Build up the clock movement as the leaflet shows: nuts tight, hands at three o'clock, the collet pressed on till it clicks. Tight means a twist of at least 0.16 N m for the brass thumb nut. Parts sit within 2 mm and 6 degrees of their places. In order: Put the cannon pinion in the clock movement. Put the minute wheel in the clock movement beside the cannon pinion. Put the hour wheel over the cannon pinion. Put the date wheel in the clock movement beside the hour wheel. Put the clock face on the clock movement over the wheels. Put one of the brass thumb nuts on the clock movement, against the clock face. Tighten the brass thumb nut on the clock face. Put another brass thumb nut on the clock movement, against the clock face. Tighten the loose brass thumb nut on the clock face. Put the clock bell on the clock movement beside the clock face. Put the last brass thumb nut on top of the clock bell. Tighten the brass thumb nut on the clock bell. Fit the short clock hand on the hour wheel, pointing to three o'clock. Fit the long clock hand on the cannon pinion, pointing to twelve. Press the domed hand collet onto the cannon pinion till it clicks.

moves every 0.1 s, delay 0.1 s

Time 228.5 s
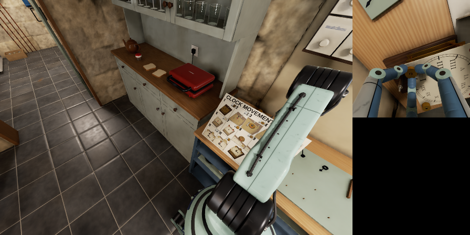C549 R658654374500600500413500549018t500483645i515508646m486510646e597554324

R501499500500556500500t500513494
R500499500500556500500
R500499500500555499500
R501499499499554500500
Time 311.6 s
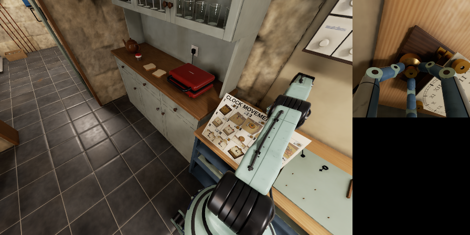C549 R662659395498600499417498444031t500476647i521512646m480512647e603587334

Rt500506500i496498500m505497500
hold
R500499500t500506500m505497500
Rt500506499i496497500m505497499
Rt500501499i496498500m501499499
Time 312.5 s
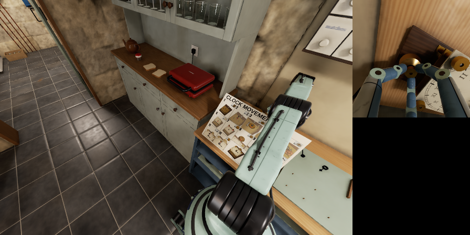C549 R662659395498600499406498466020t500483647i515508646m484510647e603586334

R500500500499556499500t500514494i485493492m518487490
R500500500499556500500t500515493i482493490m519486488
R500500500498555500500i481493490m519485488
R500500500498555499500
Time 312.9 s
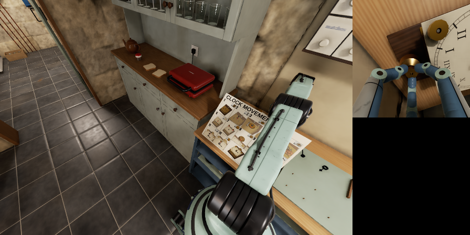C549 R662659395498600500412498547018t500484646i516507646m486511647e603586334

R500500500498556499500m518485488
R500500500499555500500
R500500501499556500500i480494490m518484488
R501500500499556499500
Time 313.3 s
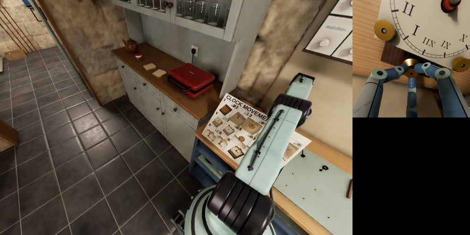C549 R662659395498600499478500597018t500484646i516507646m486510647e603586334

R501500500498555499500
R501500500498556500500
R501500500499555500500
R501500499499555499500
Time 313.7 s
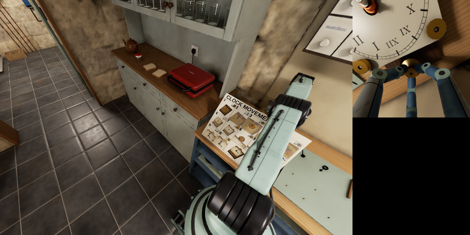C549 R662660395498600499558502581017t500484647i515507646m485509647e603586334

R501500499498555499500i480495490m518485488
R501500499498556499500
R501500499499556499500
R501500499499555500500
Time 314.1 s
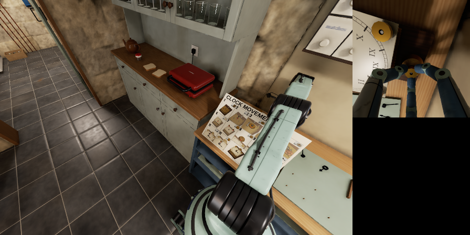C549 R662660395499600499599502510017t500484647i515508646m485509647e603585334

R501500498499551500500
R501500498499532500500
hold
hold
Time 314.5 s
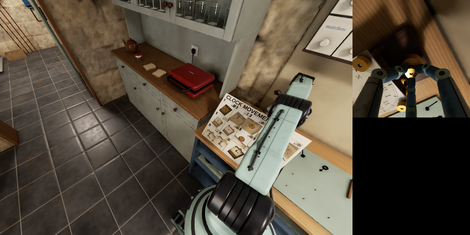C549 R662660395498600500588502453017t500484647i514508646m485509647e603586334

R500500498500500500500
Rt500516492i480496490m518485488
hold
Rt500512495i486495493m514488492
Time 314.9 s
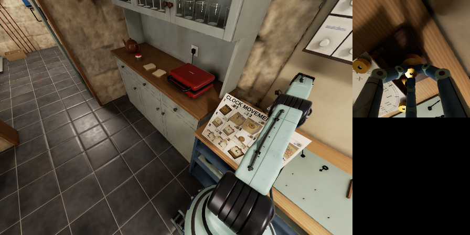C549 R662660396498600500588502452018t500484647i514508646m484509647e603586334

Rt500504498i495498498m505496498
Rt500499500i501500500m500501500
Rt500497500i503502500m498502500
Rt500496500i504503500m496503500
Rt500494499i505504500m495503499
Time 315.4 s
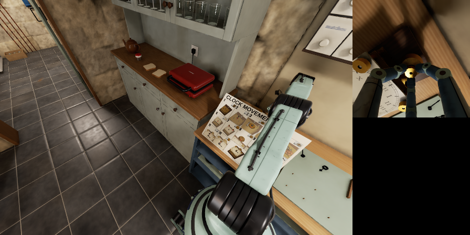C549 R662659395498600500588502452023t500481647i517509646m483510647e603585334

Rt500495499i505504500m497502499
Rt500498499i502502500
R500500500500499500500
R500499500500493500500t500501500
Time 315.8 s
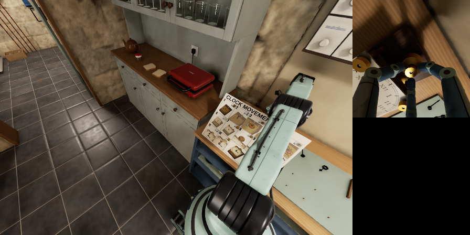C549 R662660395498600500588502452033t500476646i521512646m479512646e603585334

R500498500500484500500
R500497500501468500500
R500496500501454500500
R500496500501448500500
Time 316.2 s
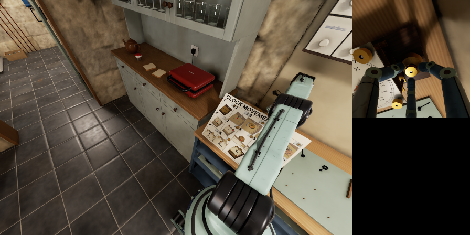C549 R662659395498600500599502487032t500476646i521512646m479512646e603584334

R500496500501446501500
R500496500501446501500
R500497500501446501500
R500497500501446501500
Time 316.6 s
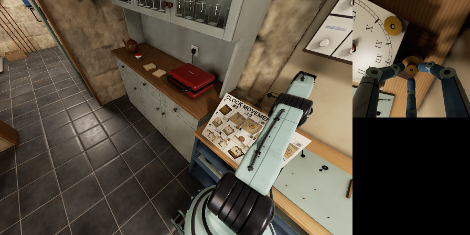C549 R662657395498600499578502563032t500476646i521512646m479512646e603585334

R500499500501447501500
R500500500502446500500
R500500500502447500500
R500499500501447501500
